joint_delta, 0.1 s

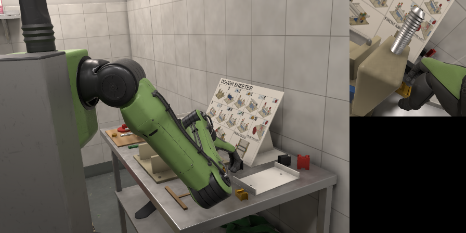R joints 0 35 117 -102 70, 422 -397 21, 0 0 -100, 42 -91 0, 46, tips 15 16 125, 21 77 126, 4 77 126, -12 78 122. Torso joints 728. Base. Camera -625 -407 533, 95 16 -28, 14 -99 -6

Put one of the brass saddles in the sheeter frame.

R500501501500501501t500500500i500500500m500500500r500500500 T496
